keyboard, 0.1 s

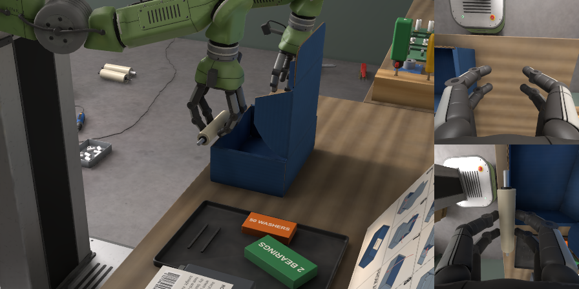R 1 535 1114, -8 100 3, 92 8 -39, 22, tips 18 -18 147, 18 20 147, -18 20 146, -18 -19 146. L 174 551 1380, -16 99 6, 37 0 93, 53, tips 19 35 147, 18 -34 147, -18 -34 147, -18 34 147. Base. Camera 1409, 0 46 89, 100 -1 0

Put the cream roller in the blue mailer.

R> d13 w17 k1 l1 x15
